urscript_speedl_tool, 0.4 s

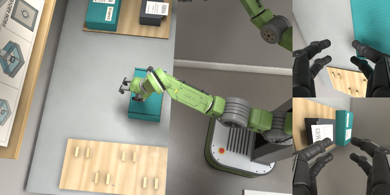R 149 1078 914, -89 45 -2, -45 -89 -1, 36, tips 18 -26 147, 18 26 146, -18 26 147, -18 -26 147. L -71 1112 429, -45 87 18, 81 49 -33, 40, tips 18 28 147, 18 -28 147, -18 -28 146, -18 28 146. Base. Camera 1287, 0 94 34, 100 0 0

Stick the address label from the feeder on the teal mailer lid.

speedl(in_tool([0.002, -0.155, 0.067, -0.03, -0.25, 0.13]), a=5) # right
rq_move(182) # right
set_thumb([0.000, 0.000, 0.000]) # right
set_index([0.000, 0.000, 0.000]) # right
set_middle([0.000, 0.000, 0.000]) # right
set_ring([0.000, 0.000, 0.000]) # right
speedl(in_tool([0.000, 0.000, 0.000, 0.00, 0.00, 0.00]), a=5) # left
rq_move(176) # left
set_thumb([0.000, 0.000, 0.000]) # left
set_index([0.000, 0.000, 0.000]) # left
set_middle([0.000, 0.000, 0.000]) # left
set_ring([0.000, 0.000, 0.000]) # left
set_base([0.000, 0.000, 0.000])
